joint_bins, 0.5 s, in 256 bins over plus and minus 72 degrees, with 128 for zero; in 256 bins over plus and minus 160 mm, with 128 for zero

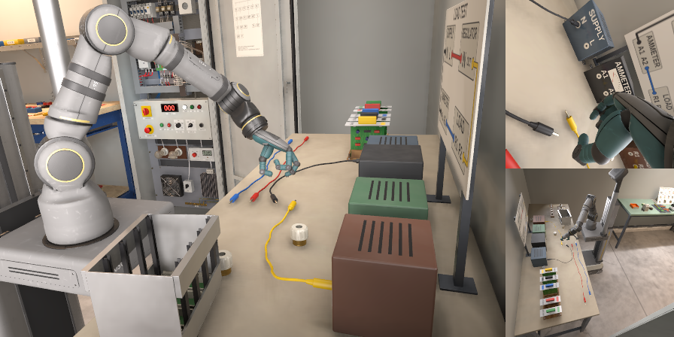R joints -43 20 7 109 -57 50 77, 421 253 69, 4 -32 -95, 100 7 2, 17, tips 14 19 91, 14 60 92, 6 37 62. Torso joints 520. Base. Camera 658 -573 372, -32 90 -31, 95 32 -7

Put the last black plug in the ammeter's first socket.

126 125 130 137 116 119 118 52 128 128 128 128 128 128 128 128 128 128 128 128 128
